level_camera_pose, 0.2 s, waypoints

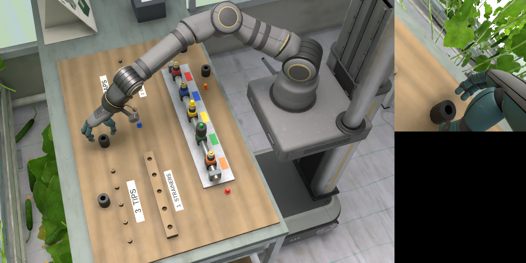R -279 1077 730, 0 100 0, -95 0 -31, 48, tips 13 9 105, 20 70 105, 5 69 105. Base. Camera 1135, 0 82 57, 100 0 0
R430769432500600500405500469048t500500500i500500500m500500500 B500500500

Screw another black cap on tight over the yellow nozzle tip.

R430772432500600500405500469038t500505500i500495500m500495500
